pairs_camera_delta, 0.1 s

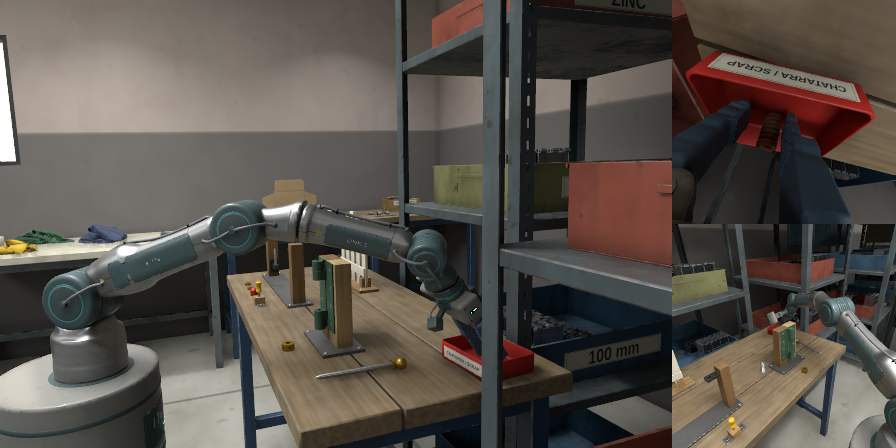R 307 259 968, 52 81 26, -32 -10 94, 42. Camera 415, -3 -99 -12

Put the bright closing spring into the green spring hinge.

position x=-7 y=-21 z=-3 rotation rx=-0.1 ry=+0.0 rz=+0.0
